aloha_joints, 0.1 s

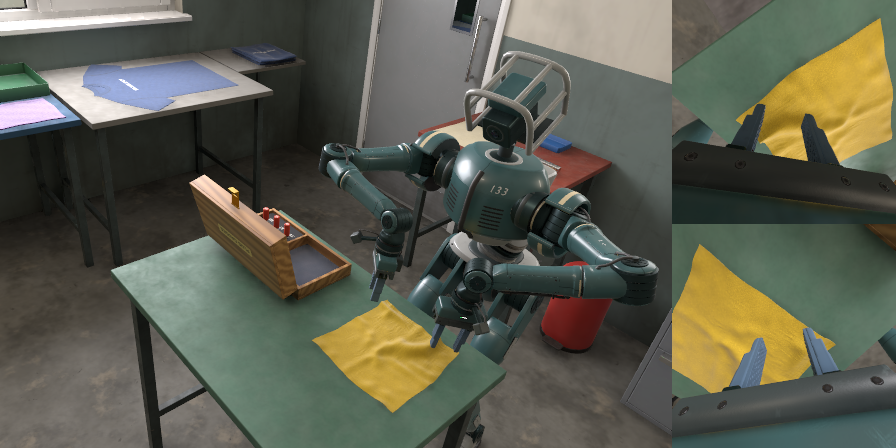R joints 94 23 -95 106 -97 85 -53, 437 -38 86, 18 -1 -98, -67 -73 -12, 47. L joints 111 51 -115 114 -84 69 -73, 440 201 88, 11 -10 -99, 73 -67 15, 46. Torso joints 318. Base. Camera 1329 676 988, -60 -60 -53, -74 66 10
[1.932, 0.899, -2.010, 1.985, -1.469, 1.204, -1.276, 0.42, 1.648, 0.397, -1.663, 1.849, -1.698, 1.479, -0.927, 0.43, 0.318, 0.000, 0.000, 0.000]

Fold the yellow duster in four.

[1.924, 0.881, -2.005, 1.926, -1.419, 1.216, -1.177, 0.42, 1.652, 0.379, -1.662, 1.786, -1.658, 1.487, -0.817, 0.43, 0.318, 0.000, 0.000, 0.000]
